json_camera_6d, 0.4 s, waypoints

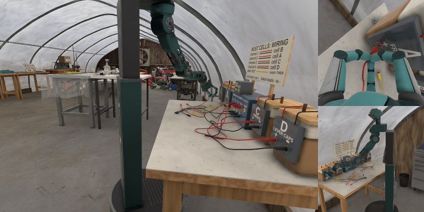R 497 -89 1410, 69 72 9, 16 -3 -99, 1, tips 0 -10 137, 5 3 134, -9 5 137. Base. Camera 327, 2 -97 -25
{"arm": {"position": [0.497, -0.089, 1.410], "rotation": [0.703, -0.698, 0.138, 0.161, -0.032, -0.986], "gripper": 0.001, "thumb": [0.000, -0.010, 0.137], "index": [0.005, 0.003, 0.134], "middle": [-0.009, 0.005, 0.137]}, "base": [0.000, 0.000, 0.000]}

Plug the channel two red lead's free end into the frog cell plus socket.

{"arm": {"position": [0.509, -0.088, 1.408], "rotation": [0.702, -0.699, 0.137, 0.162, -0.031, -0.986], "gripper": 0.000, "thumb": [0.000, -0.004, 0.132], "index": [0.000, -0.001, 0.130], "middle": [0.001, -0.001, 0.129]}, "base": [0.000, 0.000, 0.001]}
